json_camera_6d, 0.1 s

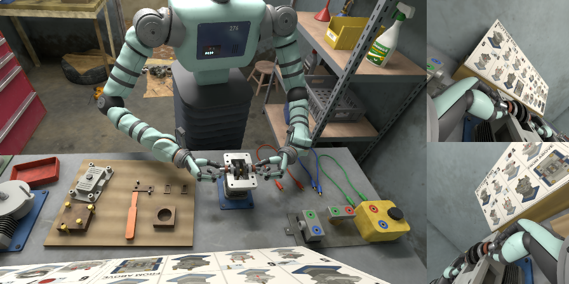R 24 84 691, 100 2 7, 3 72 -69, 2, tips 12 29 104, 13 50 105, 6 36 62. L 134 82 702, -99 6 -14, -14 -72 68, 2, tips 11 -29 105, 13 -50 105, 5 -37 62. Base. Camera 678, 6 -69 -72
{"right": {"position": [0.024, 0.084, 0.691], "rotation": [0.063, -0.691, -0.720, 0.031, 0.723, -0.690], "gripper": 0.002, "thumb": [0.012, 0.029, 0.104], "index": [0.013, 0.050, 0.105], "middle": [0.006, 0.036, 0.062]}, "left": {"position": [0.134, 0.082, 0.702], "rotation": [0.056, -0.692, -0.719, -0.141, -0.719, 0.681], "gripper": 0.002, "thumb": [0.011, -0.029, 0.105], "index": [0.013, -0.050, 0.105], "middle": [0.005, -0.037, 0.062]}, "base": [0.000, 0.000, 0.000]}

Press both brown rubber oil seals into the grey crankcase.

{"right": {"position": [0.032, 0.084, 0.692], "rotation": [0.061, -0.691, -0.720, 0.032, 0.723, -0.691], "gripper": 0.000, "thumb": [0.014, 0.036, 0.102], "index": [0.014, 0.043, 0.103], "middle": [0.006, 0.036, 0.060]}, "left": {"position": [0.126, 0.081, 0.700], "rotation": [0.058, -0.693, -0.718, -0.140, -0.718, 0.682], "gripper": 0.001, "thumb": [0.015, -0.029, 0.105], "index": [0.013, -0.049, 0.105], "middle": [0.005, -0.037, 0.062]}, "base": [0.000, 0.000, 0.000]}
